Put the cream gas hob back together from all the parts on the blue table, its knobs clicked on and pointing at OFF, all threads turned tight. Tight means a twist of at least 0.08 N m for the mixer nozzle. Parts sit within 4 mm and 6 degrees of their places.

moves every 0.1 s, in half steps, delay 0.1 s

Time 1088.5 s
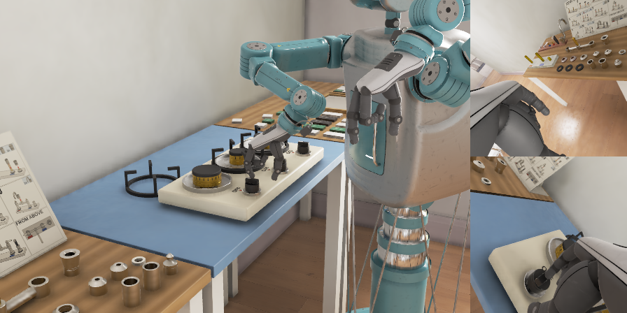C519 R515633595496600499401496515026t515517624i515574624m506543575e513569656 L558572484500600500588500548048t515497624i515410626m506457574e646515518

R503524503502498489500
R503510503i500505503
R503502503
R499496502
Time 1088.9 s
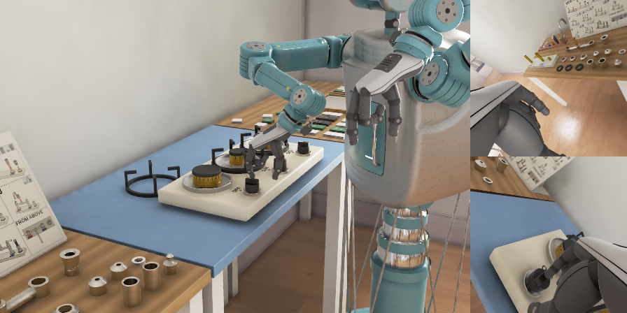C519 R516632595498600500401498514027t515517624i515576626m506543575e513569656 L557572484501600500588500548048t515497624i515410626m506457574e646515518

R487494502i500504500
R475494505
R466500505i500499499
R464508505i500497499
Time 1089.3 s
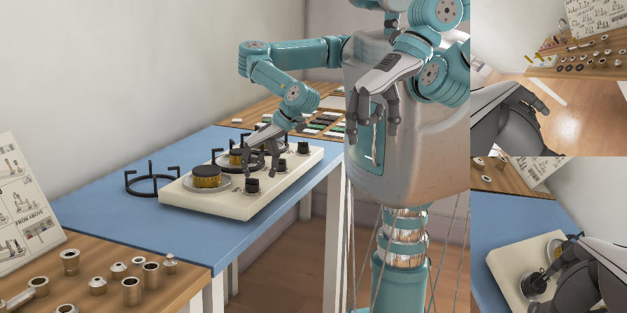C519 R512631596500600500401500515029t515517624i515579626m506543575e512569659 L557572484500600500588500548048t515497624i515410626m506457574e646515518

R475524505
R490534502e501512498
R498536499
R501530498
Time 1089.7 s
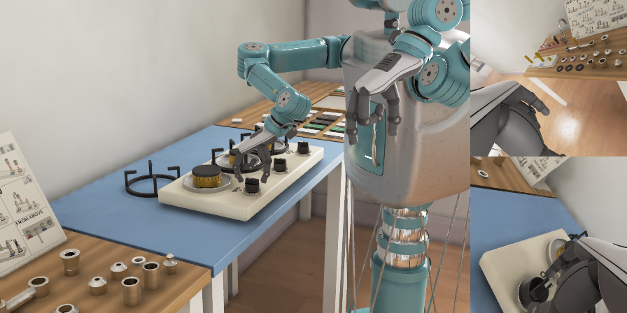C519 R509637596501600500401501515028t515517624i515577625m506543575e512571660 L557572483500600500588500548048t515497624i515410626m506457574e646515518

R501518498
R500508500
hold
hold
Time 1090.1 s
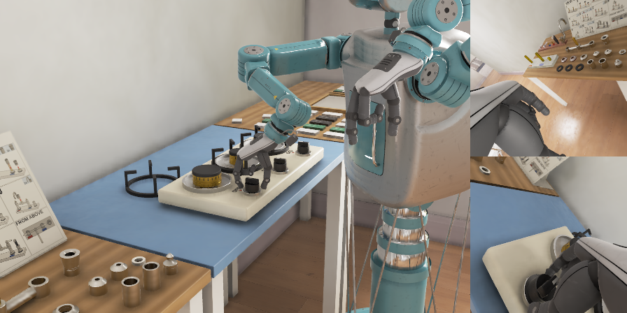C519 R509640596501600500401501514028t515517624i515577625m506543575e512572660 L557572484501600500588500548048t515497624i515410626m506457574e646515518

hold
Rt500504500i500495500
hold
Rt500504500i500495500
Rt500504500i500495500
hold
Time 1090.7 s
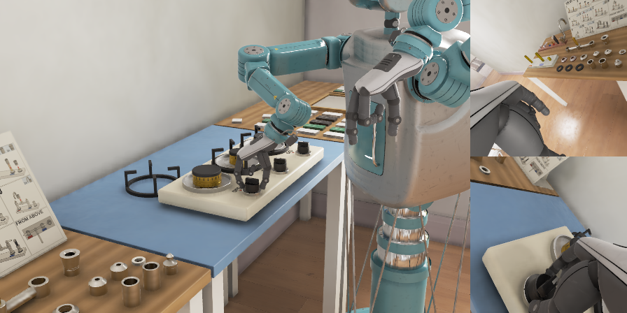C519 R509640596501600500401501515021t515521624i515572625m506543575e512572660 L557572483501600500588500548048t515497624i515410626m506457574e646515518

Rt500500501i500501500
Rt500501500i500498500m500500499
Rm500500497
R500498500t500503499i500495499
Rt500503499m500500497
R500494500
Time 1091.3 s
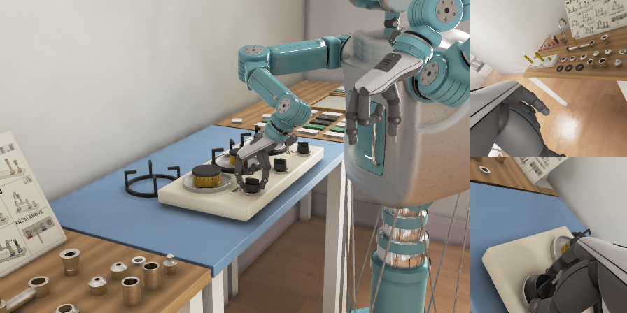C519 R509639596501600500401501515020t515522624i515571625m506543572e512572660 L557572483501600500588500548048t515497624i515410626m506457574e646515518

R500492500
R500492500
hold
hold
